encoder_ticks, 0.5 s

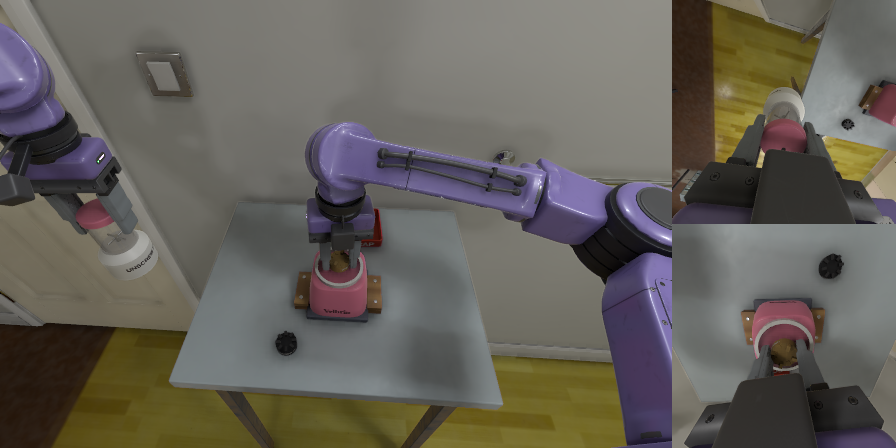R joints 96 27 93 99 -45 -116 -70, 472 -44 115, 0 0 -100, 0 100 0, 35. L joints 156 44 32 100 -18 -100 56, 483 286 226, 0 0 -100, -9 -100 0, 52. Torso joints 676. Base. Camera 130 -7 564, 68 -6 -73, -9 -100 0
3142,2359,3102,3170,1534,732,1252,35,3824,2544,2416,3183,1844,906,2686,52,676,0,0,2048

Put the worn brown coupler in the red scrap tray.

3010,2334,3256,3166,1539,549,548,23,3821,2545,2421,3181,1844,902,2689,42,676,0,0,2048
